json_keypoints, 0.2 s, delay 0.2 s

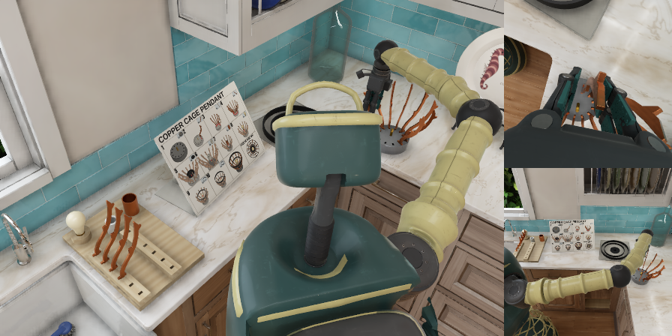R 893 -569 141, 4 3 -100, 67 -74 0, 34. Base. Camera -445 258 1143, 72 -19 -66, -24 -97 1
{"arm": {"points": [888.2, -573.4, 260.6, 874.6, -549.1, 140.8, 910.8, -589.3, 140.7]}, "base": [0.0, 0.0, 0.000]}

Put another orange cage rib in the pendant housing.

{"arm": {"points": [879.1, -580.3, 267.4, 866.2, -555.5, 147.6, 900.9, -596.9, 147.5]}}
